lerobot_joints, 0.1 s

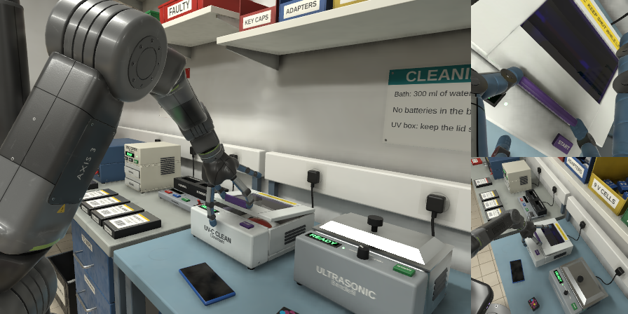R joints -13 23 68 104 128 -49 -31, 271 509 134, 38 37 -85, 70 -71 0, 84, tips 0 -51 146, 101 0 140, 1 49 146, -89 0 145. Camera 317 -290 385, -6 98 -17, 100 7 2
{"j1.pos": -13.4, "j2.pos": 23.2, "j3.pos": 67.7, "j4.pos": 103.6, "j5.pos": 128.1, "j6.pos": -48.6, "j7.pos": -31.2, "grip.pos": 56, "thumb_x.pos": 0.0, "thumb_y.pos": -51.1, "thumb_z.pos": 146.2, "index_x.pos": 101.2, "index_y.pos": 0.0, "index_z.pos": 139.9, "middle_x.pos": 1.1, "middle_y.pos": 48.8, "middle_z.pos": 146.3, "ring_x.pos": -89.4, "ring_y.pos": 0.0, "ring_z.pos": 144.8}

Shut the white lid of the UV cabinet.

{"j1.pos": -13.5, "j2.pos": 23.6, "j3.pos": 67.2, "j4.pos": 104.3, "j5.pos": 127.7, "j6.pos": -47.9, "j7.pos": -30.6, "grip.pos": 46, "thumb_x.pos": 0.0, "thumb_y.pos": -31.6, "thumb_z.pos": 142.4, "index_x.pos": 101.7, "index_y.pos": 0.0, "index_z.pos": 139.6, "middle_x.pos": -0.5, "middle_y.pos": 21.0, "middle_z.pos": 139.9, "ring_x.pos": -89.1, "ring_y.pos": 0.0, "ring_z.pos": 145.0}
